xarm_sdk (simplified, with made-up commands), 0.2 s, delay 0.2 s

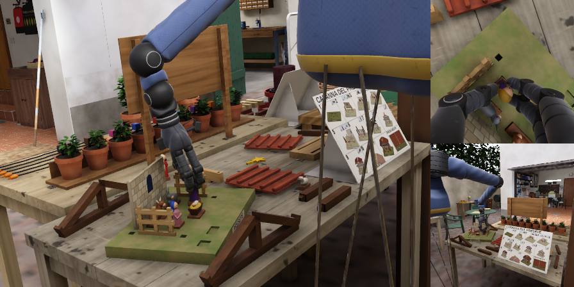R 665 27 95, -11 -19 -97, -95 29 5, 11, tips 0 -17 176, 15 17 178, -15 15 177. Base. Camera -355 817 554, 73 -64 -26, -67 -73 -9
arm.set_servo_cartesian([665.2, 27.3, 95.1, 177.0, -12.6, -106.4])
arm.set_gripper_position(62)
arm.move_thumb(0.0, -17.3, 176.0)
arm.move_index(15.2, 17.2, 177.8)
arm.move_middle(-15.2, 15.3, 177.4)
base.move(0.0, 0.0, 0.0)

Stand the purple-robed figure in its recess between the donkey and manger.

arm.set_servo_cartesian([665.6, 27.1, 88.1, 177.1, -12.6, -106.4])
arm.set_gripper_position(0)
arm.move_thumb(0.0, -3.5, 170.1)
arm.move_index(15.2, 5.4, 173.7)
arm.move_middle(-15.2, 5.7, 173.7)
base.move(0.0, 0.1, 0.0)
